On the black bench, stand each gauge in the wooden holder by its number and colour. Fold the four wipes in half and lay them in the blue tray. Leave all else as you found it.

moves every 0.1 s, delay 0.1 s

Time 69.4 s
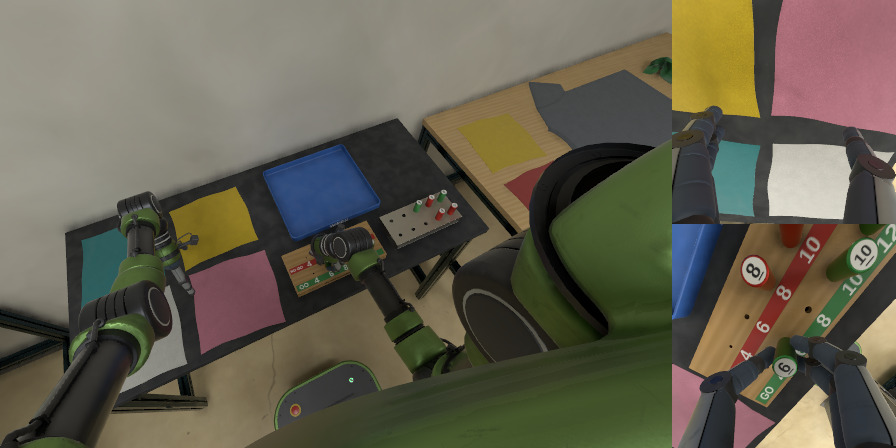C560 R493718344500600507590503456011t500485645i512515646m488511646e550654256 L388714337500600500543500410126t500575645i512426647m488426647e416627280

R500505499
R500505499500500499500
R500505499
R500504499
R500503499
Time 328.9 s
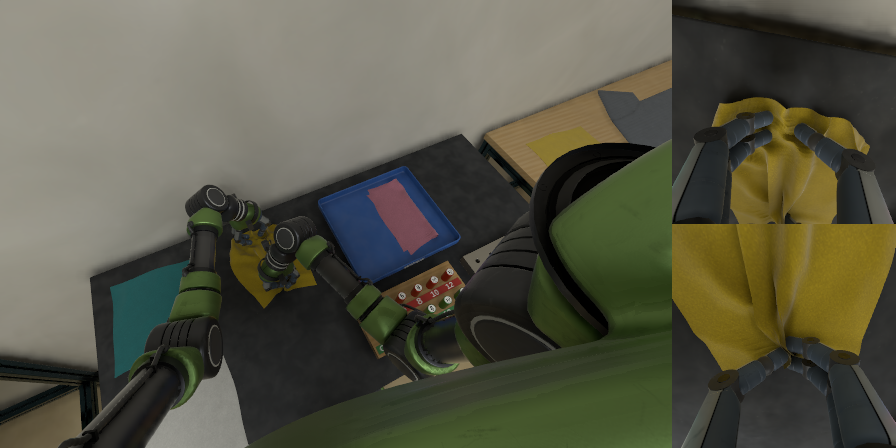C560 R462710325501600501585499553000t500496641i512508644m488507644e538654273 L437710363498600500587502550023t500520644i512480646m488480646e436640270

Lt500485495i500511497m500512497
Lt500485494i500511496m500512496
Lt500493497i500507498m500507498
Lt500501502i500501501m500501501
Lt500504504i500498502m500498502
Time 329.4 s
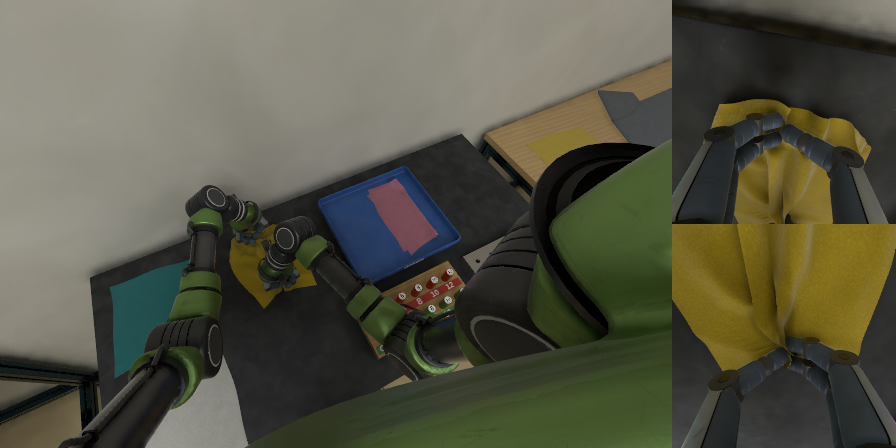C560 R462710325501600500585499553000t500496641i512508644m488508644e538654273 L437710362498600499587502550000t500506640i512491643m488491643e436640270

Lt500505503i500497502m500497502
Lt500506503i500496502m500496502
Lt500507503i500496502m500495502
Lm500496502
L500501499t500499500i500502500m500502500
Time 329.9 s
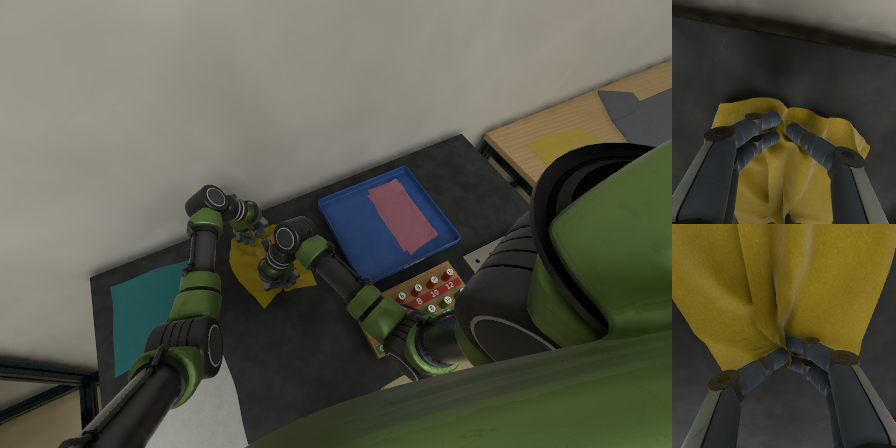C560 R462710325501600500585499553000t500496641i512508644m488507644e538654273 L436710363498600500587502550007t500511644i512487646m488488646e436640270

Lt500493497i500507498m500507498
Lt500489496i500509497m500509497
Lt500492496
Lt500489495i500509496m500511496
L501500499t500492496i500507497m500508497
Lt500486492i500512494m500513494
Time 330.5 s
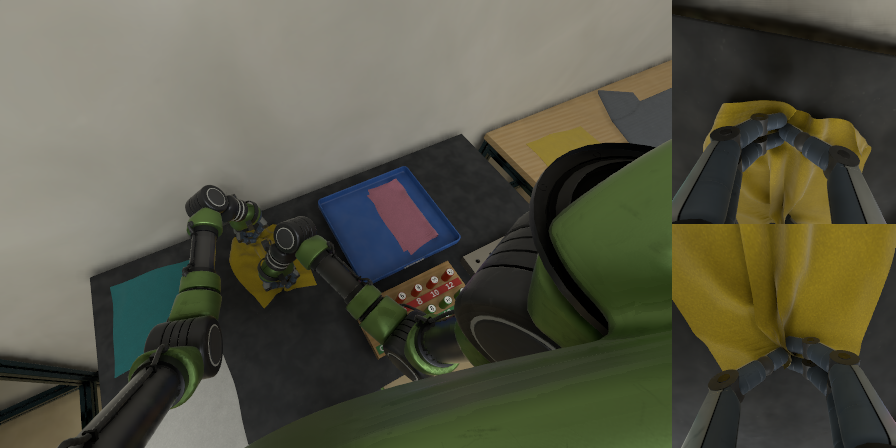C560 R462710325501600500585499553000t500496641i512508644m488507644e538654273 L436710363498600499587502550000t500503640i512495643m488495644e436640270

Lt500484490i500515493m500515492
Lt500484490
Li500514493m500515493
Lt500484491i500514493
hold
Lt500484490m500515492
Lt500483490i500515493m500516492
R500499499 L500499499
R501497498 L500497499i500515492
R501494497 L500496499t500483489
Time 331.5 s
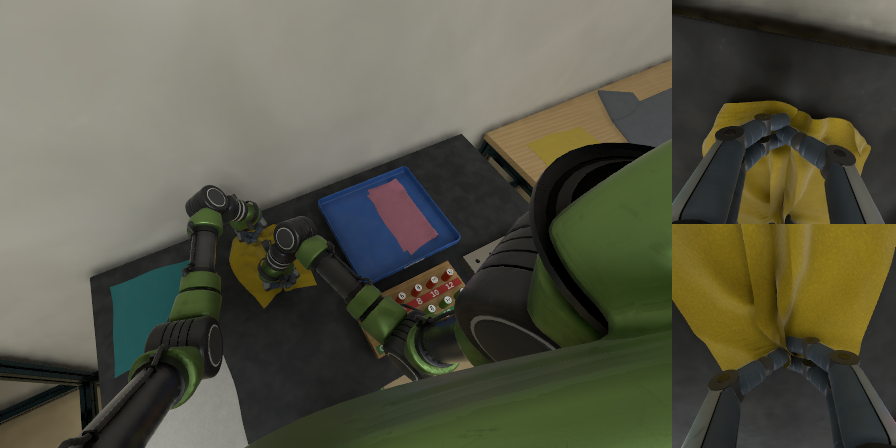C560 R462710325501600500585499553000t500496641i512508644m488507644e538654273 L437710363498600499587502550000t500500640i512498644m488497644e436640270

R501493497 L500494499i500515491m500517491
R501492497i500482491 L501493498t500483489
R501492497 L501493498
R501491496 L501493499i500515492
R501492496 L500493499
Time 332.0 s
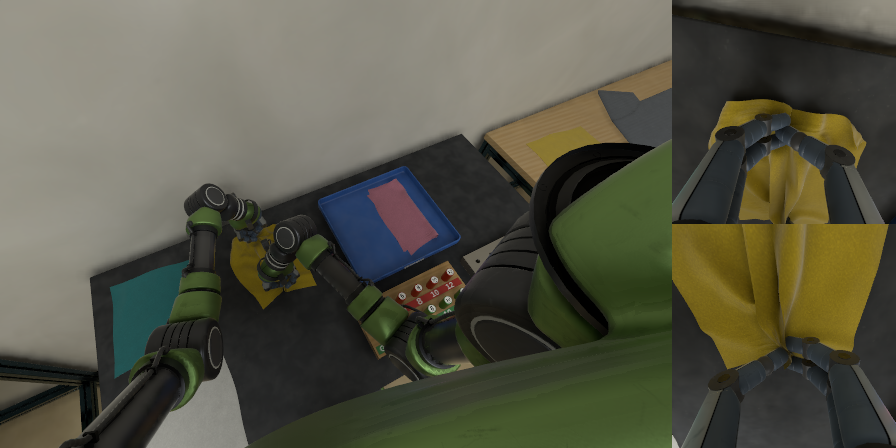C560 R463707324501600501585499553000t500496641i512508644m488507644e539654273 L437708362498600500587502550000t500500640i512498643m488498644e436640269

R502491496 L500493499
R502491497 L500492499
R502490496 L500492499
R502490496 L500491499
R502490496 L500491499
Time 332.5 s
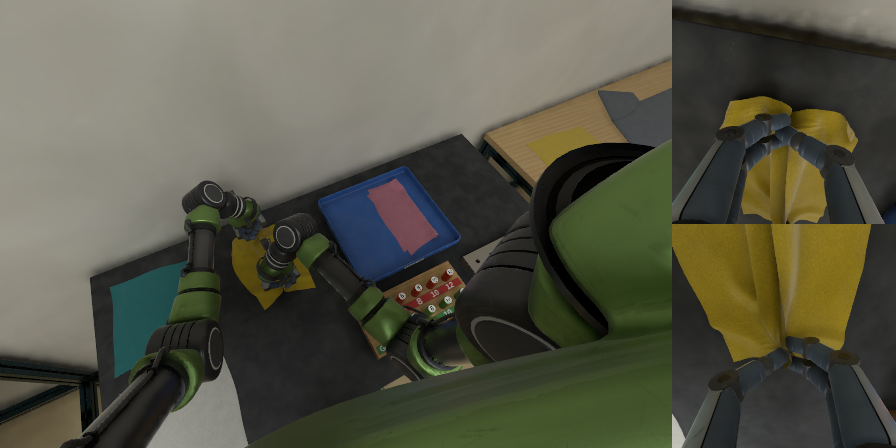C560 R463703322501600500585499553000t500496641i512508644m488507644e540654272 L437705362498600499587502550000t500500640i512498643m488498644e437641269

R502490496 L500491499
R501492497 L500493499
hold
hold
R500499499
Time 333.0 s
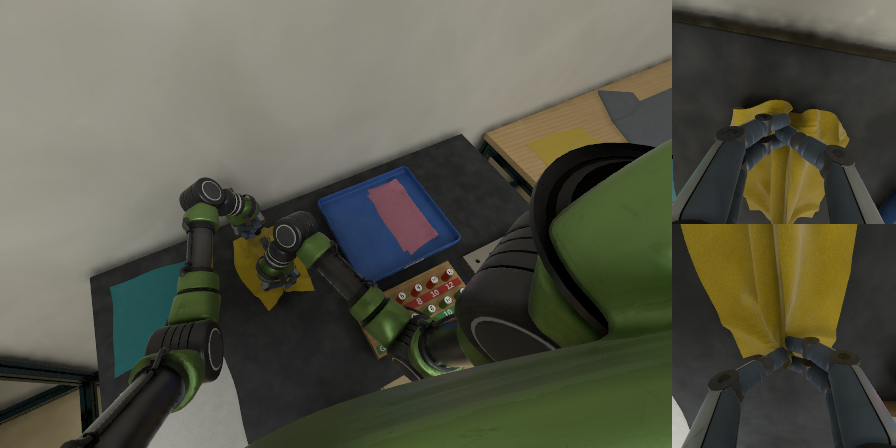C560 R464700321501600500585499553000t500496641i512508644m488507644e540654271 L437702362498600499587502550000t500499640i512498643m488499644e436641268

hold
L501499499
hold
Lt500484490m500515492
L501500498t500494495i500505496m500505496
L501500497t500514503i500487502m500487502
L502500497t500529505i500476503m500480503
L502500496i500475503m500478503
L502500496t500519503i500483502m500482502
L502500496
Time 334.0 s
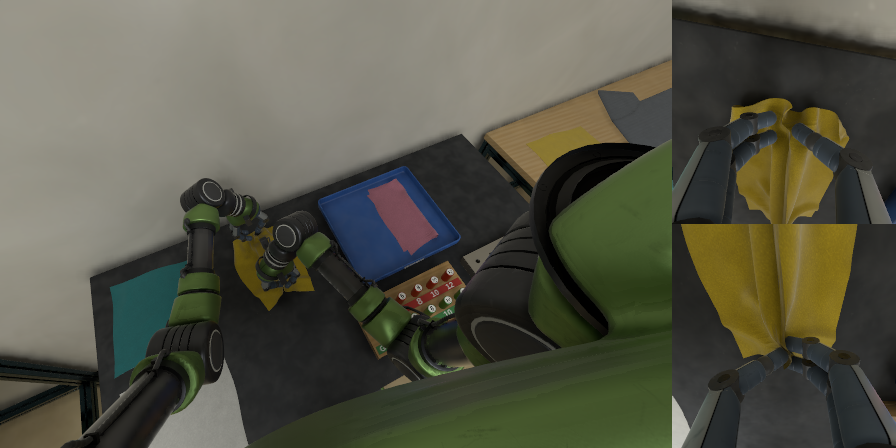C560 R464700321501600500585499553000t500496641i512508644m488507644e540654271 L437703362498600500587502550024t500522644i512479646m488482646e437641268

L502500497
L502500497t500501500m500498500
L502500497t500499500i500501500m500500499
L501500496
L501502497
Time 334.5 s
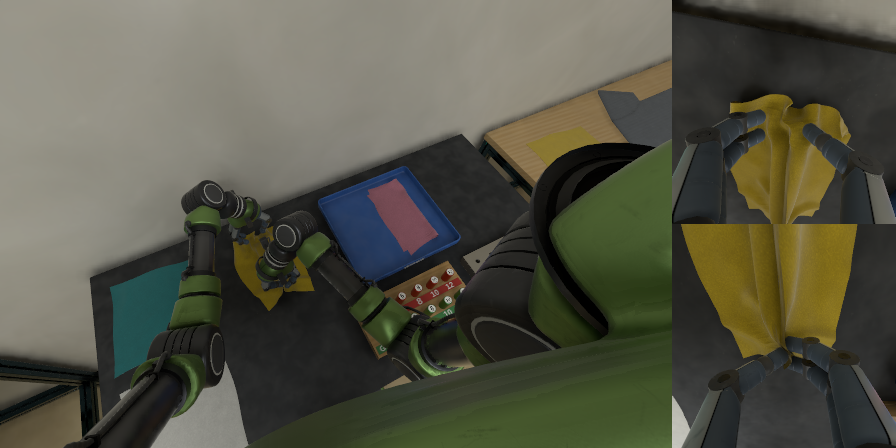C560 R464700321501600500585499553000t500496641i512508644m488507644e540654271 L438703360498600499587502550040t500529645i512472647m488472647e437642267

L501506497m500500501
L501510498m500500501
L501512499
L500512499
L500511499500500501500
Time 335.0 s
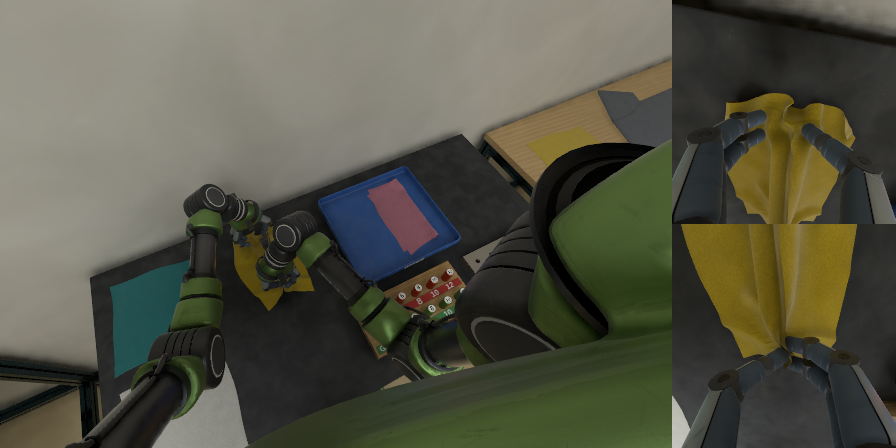C560 R464700321501600500585499553000t500496641i512508644m488507644e540654271 L438706360498600499587502550039t500528645i512473647m488472647e437642266

L500509499
L500506499
L500504499
hold
hold
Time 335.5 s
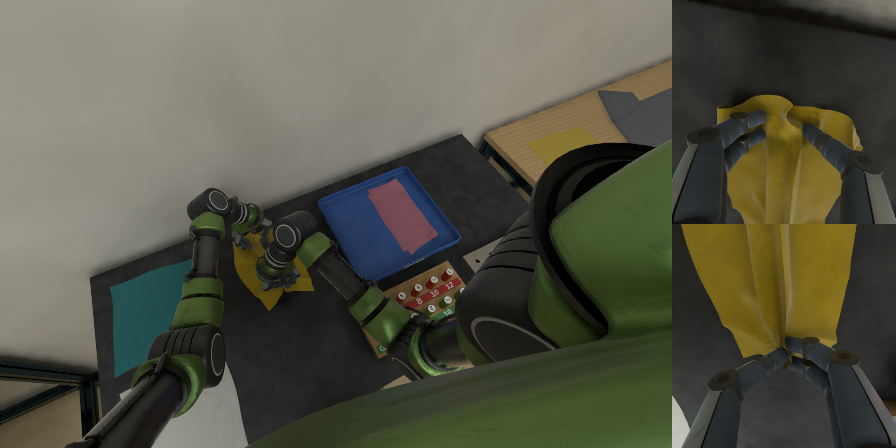C560 R463700322501600500585499553000t500496641i512508644m488507644e540654272 L438710360498600499587502550039t500528645i512473647m488473647e437642267

Lt500498501i500502500m500502500
Lt500494499i500506499m500506499
Lt500487496i500511497m500511497
Lt500483494i500513496m500514496
Lt500490497i500508498m500508498
L500499499500500500500t500498501i500503500m500503500
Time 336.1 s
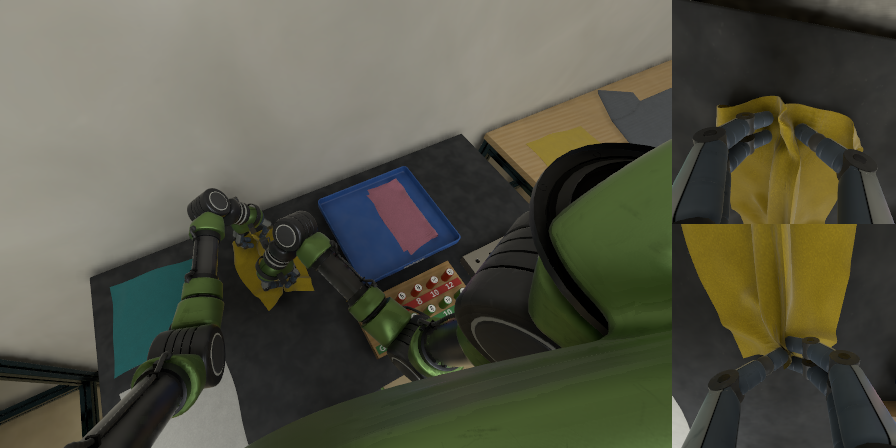C560 R463700321501600500585499553000t500496641i512508644m488507644e540654271 L438710360498600499587502550018t500517642i512482644m488482645e437642267

Lt500503502i500499501m500499501
Lt500505503i500496502m500496502
Lt500508503i500493502m500493502
Lt500508503i500493502m500493502
Lt500508502
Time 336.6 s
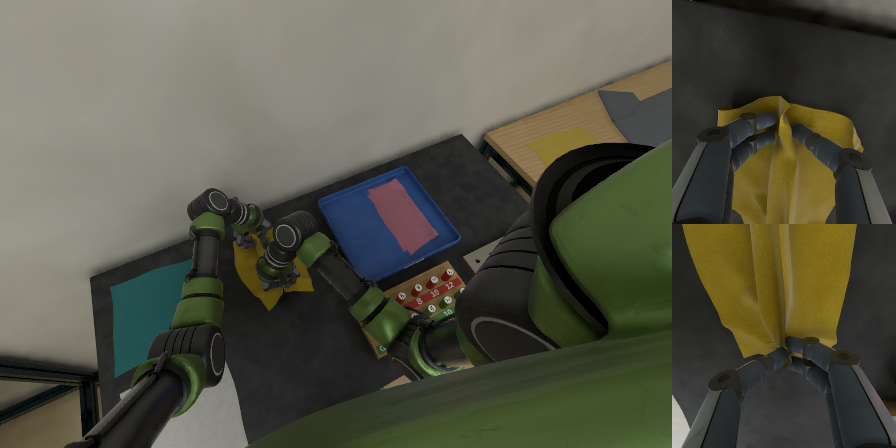C560 R464700321501600500585499553000t500496641i512508644m488507644e540654271 L438710360498600499587502550018t500517644i512482645m488482646e437642267

Lt500508502
Lt500500501i500501500m500502500
Lt500495499i500505499m500505499
Lt500490497i500509498m500509498
Lt500502500i500501500m500500501
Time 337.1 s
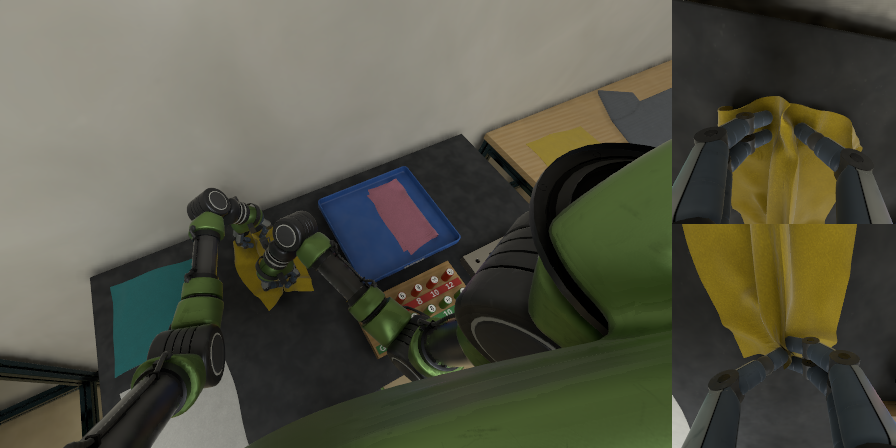C560 R464700322501600500585499553000t500496641i512508644m488507644e540654272 L438710360498600499587502550021t500519645i512480646m488481646e437642267

Lt500505502i500498501m500497501
hold
Lt500503502i500499501m500499501
Lt500498499i500504499m500504499
Lt500492497i500508497m500509497
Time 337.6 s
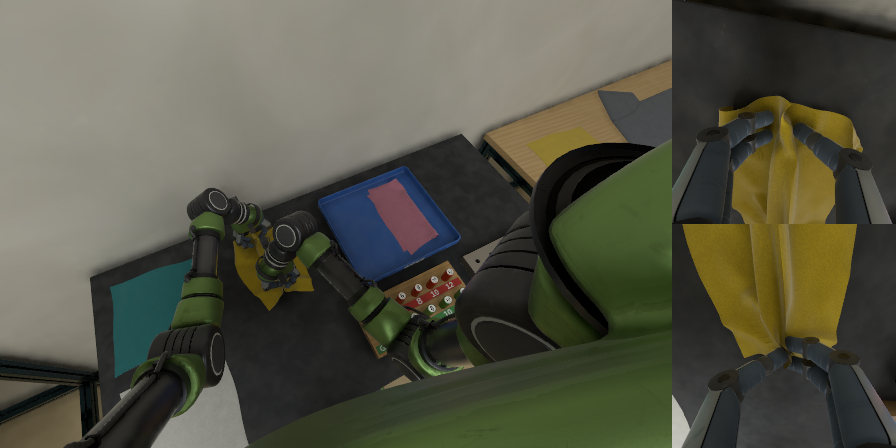C560 R464700322501600500585499553000t500496641i512508644m488507644e540654272 L438710360498600499587502550021t500518645i512481647m488481647e437642267

Lt500489496i500510497m500511497
Lt500492497i500506498m500507498
Lt500498500i500502500m500502500
Lt500498500i500503500m500503500
Lt500499501i500502500m500502500
Lt500493497i500507498m500507498
